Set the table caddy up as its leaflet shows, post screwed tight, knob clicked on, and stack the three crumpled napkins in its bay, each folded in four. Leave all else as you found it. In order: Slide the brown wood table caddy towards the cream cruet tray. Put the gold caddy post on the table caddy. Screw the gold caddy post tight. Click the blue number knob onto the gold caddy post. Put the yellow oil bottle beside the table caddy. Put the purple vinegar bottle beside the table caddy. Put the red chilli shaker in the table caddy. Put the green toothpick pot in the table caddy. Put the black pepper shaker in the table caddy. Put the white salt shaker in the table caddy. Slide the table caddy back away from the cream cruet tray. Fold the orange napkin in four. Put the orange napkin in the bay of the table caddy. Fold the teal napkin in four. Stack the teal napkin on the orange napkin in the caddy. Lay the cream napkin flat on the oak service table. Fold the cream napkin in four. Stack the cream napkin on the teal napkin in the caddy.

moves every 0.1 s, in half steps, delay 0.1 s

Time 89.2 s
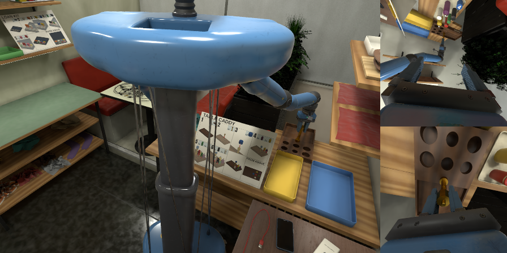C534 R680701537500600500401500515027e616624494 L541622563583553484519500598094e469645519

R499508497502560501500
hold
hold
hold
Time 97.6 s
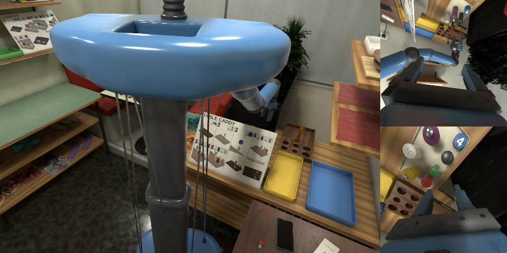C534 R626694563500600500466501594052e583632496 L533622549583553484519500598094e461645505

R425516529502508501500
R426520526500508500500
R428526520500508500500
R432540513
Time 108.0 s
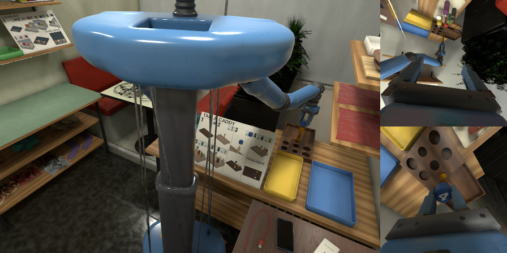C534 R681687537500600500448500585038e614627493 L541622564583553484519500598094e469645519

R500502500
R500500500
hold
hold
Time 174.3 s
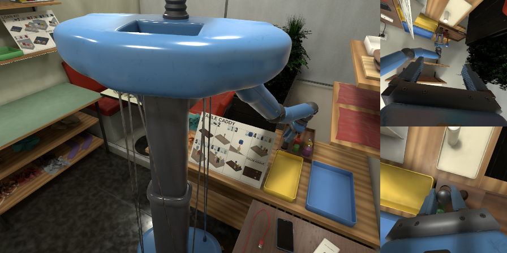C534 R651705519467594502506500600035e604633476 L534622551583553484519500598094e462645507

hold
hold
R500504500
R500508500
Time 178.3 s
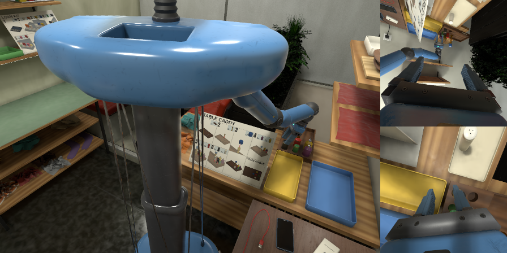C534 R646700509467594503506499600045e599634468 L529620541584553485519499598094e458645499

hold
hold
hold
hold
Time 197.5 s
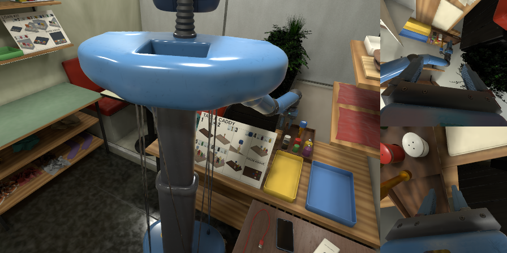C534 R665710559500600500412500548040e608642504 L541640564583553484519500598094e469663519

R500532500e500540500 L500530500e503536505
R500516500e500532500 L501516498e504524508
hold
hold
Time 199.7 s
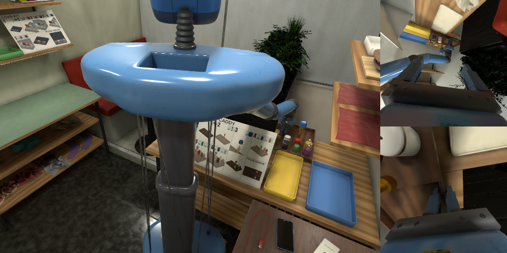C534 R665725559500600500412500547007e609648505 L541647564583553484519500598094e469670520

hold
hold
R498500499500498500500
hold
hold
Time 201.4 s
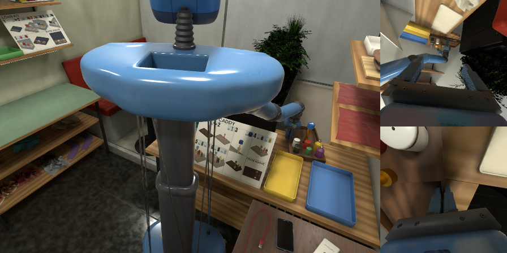C534 R672725551500600500401499514010e612648502 L541647564583553484519500598094e469670520

R523500476501466498500
R523500474499466497500
R523500474498468499500
R523500474498468499500
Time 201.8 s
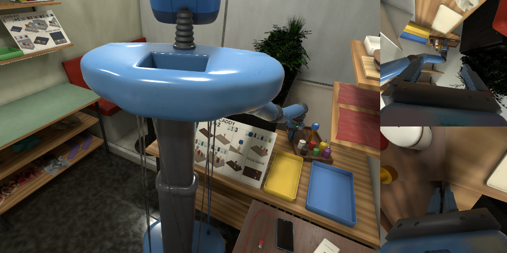C534 R675725547500600501400500495012e614648500 L541647564583553484519500598094e469670520

R523500474498468499500
R522500474498468499500
R522500474498468499500
R522500474498470499500
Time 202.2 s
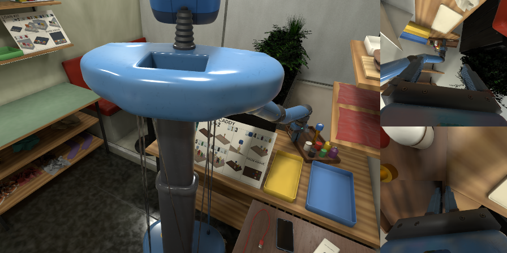C534 R680725542500600501403500476013e616647497 L541647564583553484519500598094e469670520

R522500472498470499500
R522500474498470499500
R524498468499470497500
R525498462498472499500 L503498497
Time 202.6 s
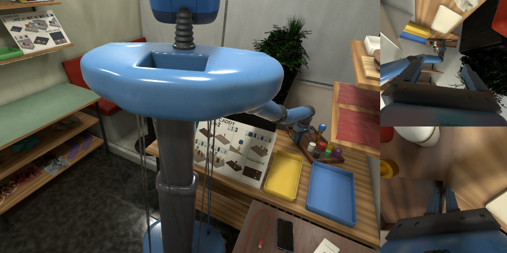C534 R682725539500600501408500461016e618647495 L540647565584553484519500598094e469670520

R525498458496474499500
R524498455496476499500
R520498460
hold
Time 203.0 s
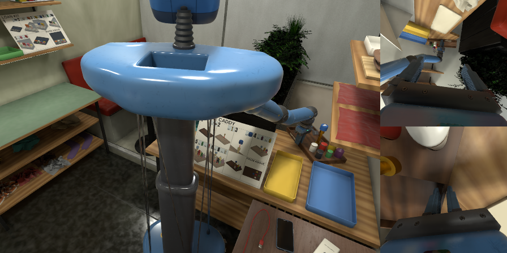C534 R684725537499600502412501452019e619647494 L541647566583553484519500598094e469670520

hold
hold
R519498462494488498500
R528498455494486498500
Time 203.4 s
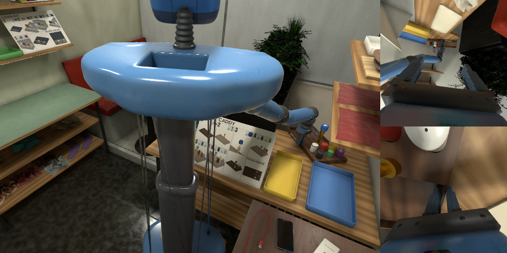C534 R685725536499600503413501451019e619646493 L541647565583553484519500598094e469670520

R532498448494482498500
R534498444494478498500
R534498442494474498500
R532498441494472498500
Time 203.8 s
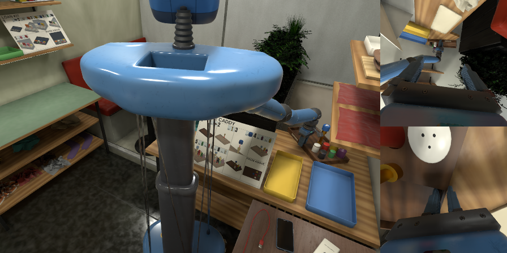C534 R688725532499600502417501445021e622644492 L540647566584553484519500598094e469670520

R525498449494476498500
hold
hold
hold
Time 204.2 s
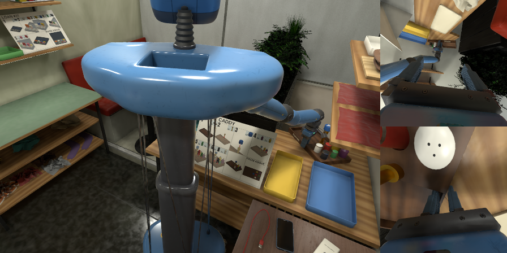C534 R690725530499600503422501438024e623643491 L541647566583553484519501598094e469670520

R517498451494482498500
R523498438494474498500
R526498429494470498500
R528498423492468497500
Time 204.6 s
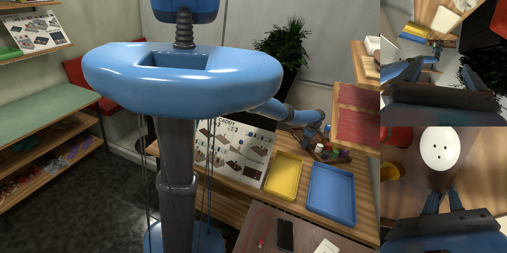C534 R691725529499600504429502430029e624643490 L540648567584553484518501598094e469670520

R530498417492470497500
R530498411492472499500
R501496485502500501500 B500500500
R497494491
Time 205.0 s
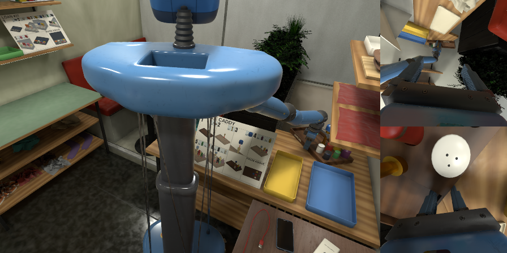C534 R693725528499600505436503424033e625641489 L540648567584553484518501598094e468670520

R498494489500498500500
hold
hold
R501496479496494499510
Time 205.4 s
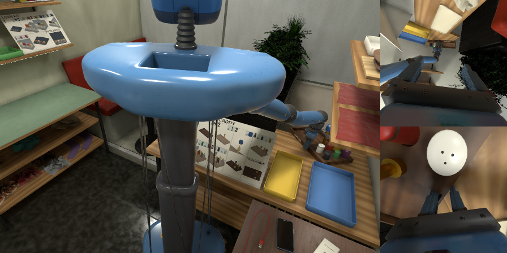C534 R693725528499600506434504425032e625642489 L541647565583553485518500598094e469670519

hold
hold
hold
hold
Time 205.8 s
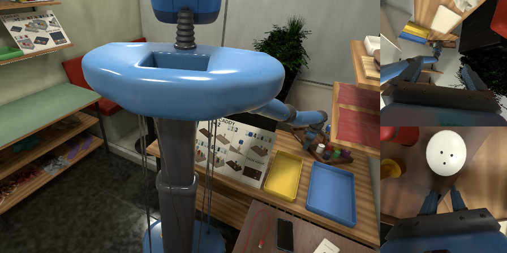C534 R692725527499600506435503424041e625642490 L541647565583553485518500598094e468670520

R503494491498498499500
hold
hold
hold
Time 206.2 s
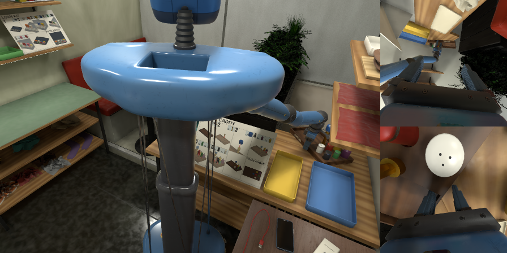C534 R692725527499600505437503423042e625642489 L540647565583553485518500598094e468670520

hold
Re497512497 L499504497
Re494530494 L499512497e500514500
Re492542493 L499520497e500522500
Re492542493 L501524498e500526500
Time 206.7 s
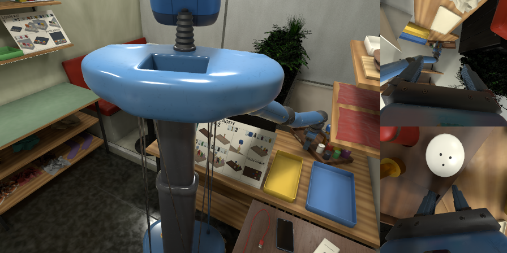C534 R692725527499600505437503423042e624645489 L540649565583553485518500598094e468672520

Re495536496 L501522498e500524500
Re497524497 L501516498e500518500
hold
hold
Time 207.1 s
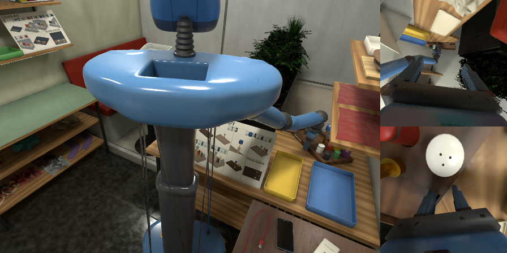C534 R692725527499600505437503423042e622653488 L540654565584553485518500598094e468677520

hold
hold
R503498497498514499500
R504498499498528499500
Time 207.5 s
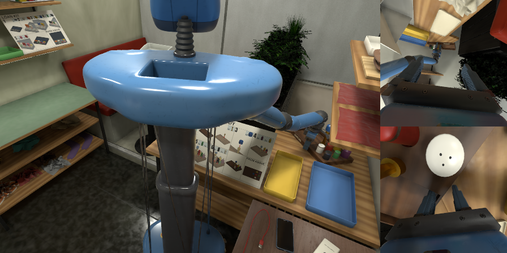C534 R692725527499600505436503424042e622653488 L540654565584553485518500598094e468677520

R504498501496534499500
R504500501496534501500
R503500503497532501500
R503500503498532499500
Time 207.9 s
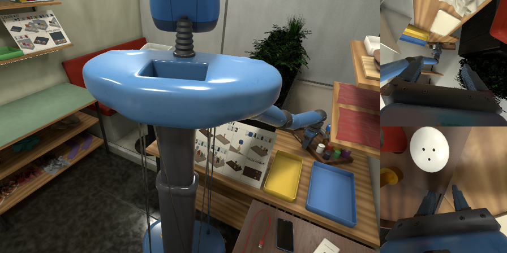C534 R692725529499600503418501443042e623650490 L540654565584553485518500598094e468677520

R503500503498534499500
R503500503497534501500
R503500503496532501500
R503498503496532499500
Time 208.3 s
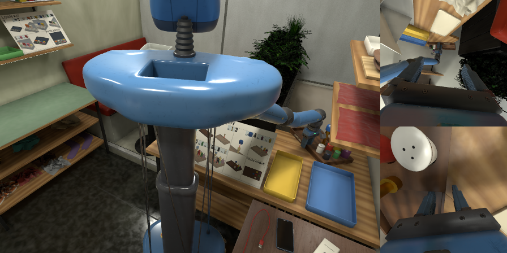C534 R693725530500600501406500465042e625646492 L540654565584553485518500598094e468677520

R501498504498532499500
R501498504498530499500
R499498502500520500500
hold
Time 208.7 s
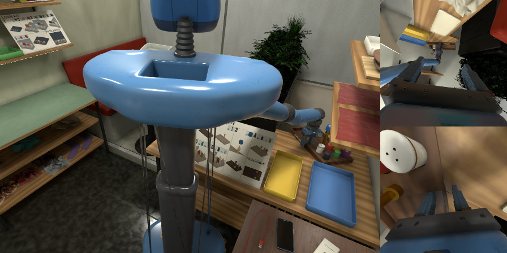C534 R693725531500600500401500483042e626643494 L540654565583553485518500598094e468677520

hold
R501498498500500500460
R498500499500500500460
R498500499498500499460
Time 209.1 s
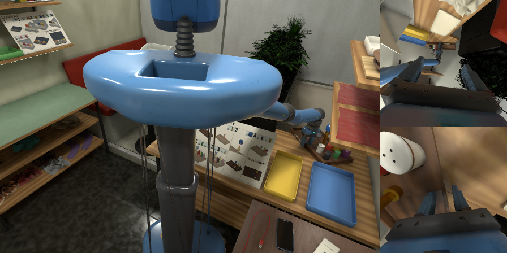C534 R693725531500600500401500485042e626643494 L540654565584553485518500598094e468677520

hold
hold
R500498500502500501471
hold
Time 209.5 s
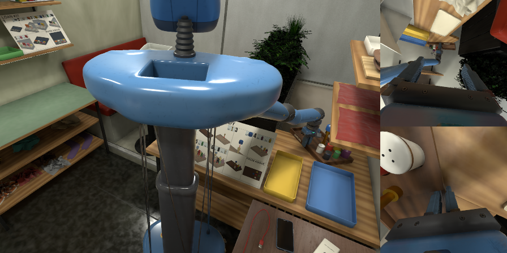C534 R692725531500600499401500485008e625643494 L540654565584553485518500598094e468677520

R503498499500500500500
hold
hold
R502494501
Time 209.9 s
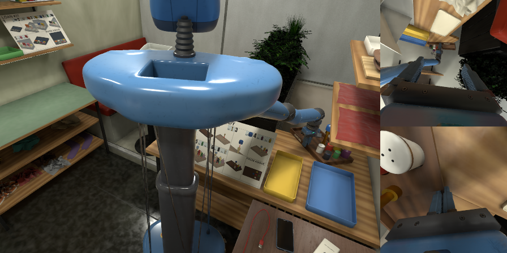C534 R692725531500600500401500484007e626643494 L540654565584553485518500598094e468677520

R502490501
R502486501
R500484500
R501484498
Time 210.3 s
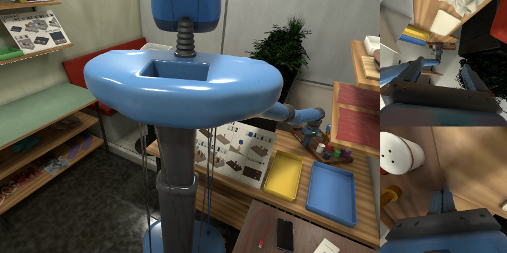C534 R692725531499600499401499484007e625644494 L541654565583553485518500598094e468677520

hold
R502490501
hold
hold
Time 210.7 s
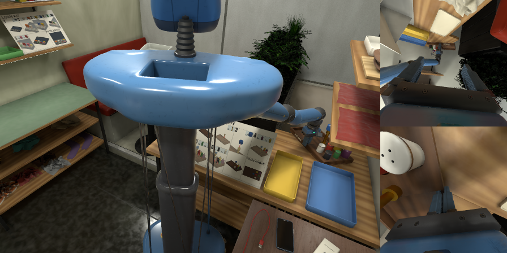C534 R692724531498600500401498483007e625644494 L541654565583553485518500598094e468677520

R508490490499492496500
R511490479501482498500
R517490476501476496500
R520492477501474496500
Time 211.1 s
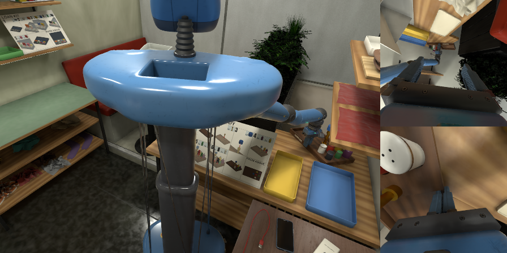C534 R693724528498600499403497477007e626644493 L540654565584553485518500598094e468677520

R522488478501474496500
R520486479502474494500
R516490489502482494500
R509492499
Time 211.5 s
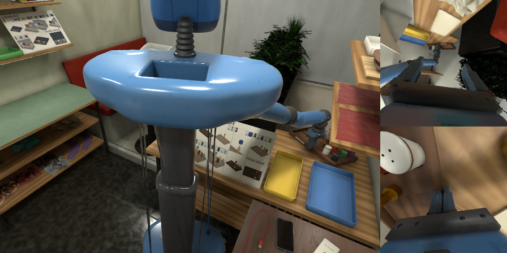C534 R696723523498600499407497462007e627645490 L541654565583553485518500598094e468677520

hold
hold
R509494492502486494500
R515496482502478494500
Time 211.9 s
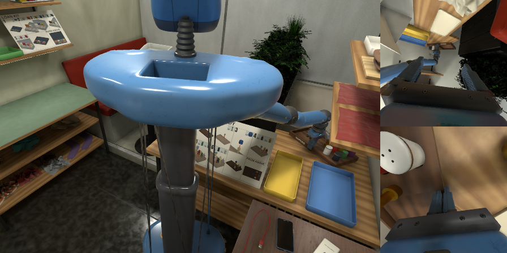C534 R696724522498600499409498460007e627645489 L541654565583553485518500598094e468677520

R516500478501476496500
R518500479501474496500
R518500477501472496500
R519500475499472496500
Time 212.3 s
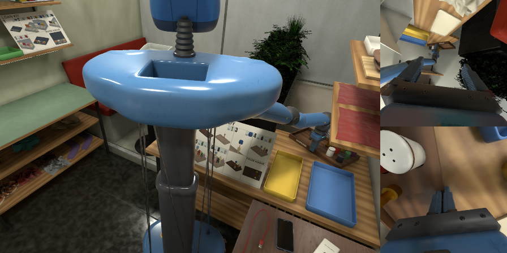C534 R698724518498600500414498449008e629644487 L540653565584553485518500598094e468677520

R518498472499474496500
R518498470499474497500
R518498470499474497500
R517496470499474497500
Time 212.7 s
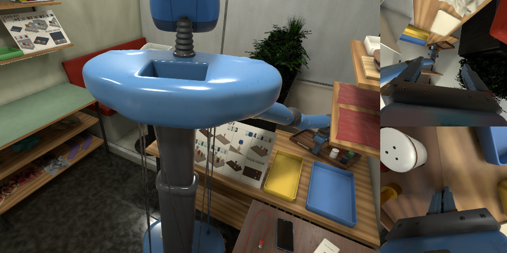C534 R701725512499600500422499438008e630644484 L540654565584553485518500598094e468677520

R513496473499474497500
R511496474499474497500
R511496474501476498500
R510496476501478498500
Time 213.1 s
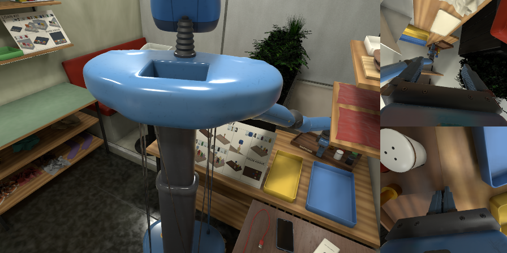C534 R703725506500600499431499428008e630645481 L540654565583553485518500598094e468677520

R507496485500482500500
hold
hold
hold
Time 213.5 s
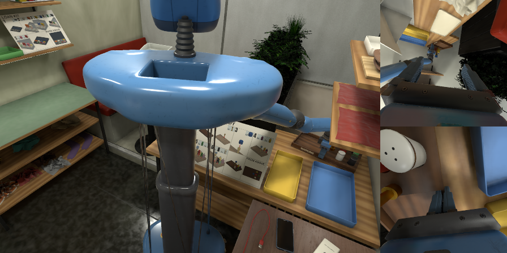C534 R704725503500600499435499424008e631644480 L540654565583553485518500598094e468677520

R501496496501488498500
R503496491501486498500
R505496485500484500500
R506496481500484500500
